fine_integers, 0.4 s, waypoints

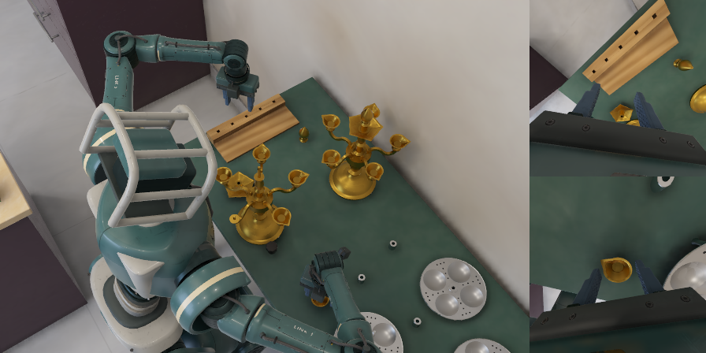R 328 -250 799, -1 0 -100, 52 -86 0, 59. L 443 317 936, 0 -1 -100, 59 -80 1, 59. Base. Camera -124 -665 2403, 29 43 -86, 83 -56 0
32778,-25013,79939,30261,8430,-132,5904,44279,31699,93636,29773,9786,15,5902,0,0,0

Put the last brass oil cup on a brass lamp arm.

32777,-25014,79140,30273,8399,-112,5904,44263,31714,93651,29772,9787,16,5902,-8,-3,0
